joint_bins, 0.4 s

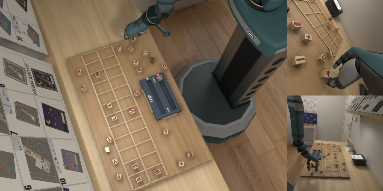R joints 25 56 124 -40 -27, 478 -196 62, -2 -29 -96, 100 -7 0, 20, tips 15 22 125, 15 71 125, 7 44 74. Torso joints 779. Base. Camera 753 526 1206, -17 -35 -92, -92 38 2

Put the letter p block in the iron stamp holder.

122 143 139 70 51 54 128 128 128 128 128 128 128 128 128 128 128 128 128
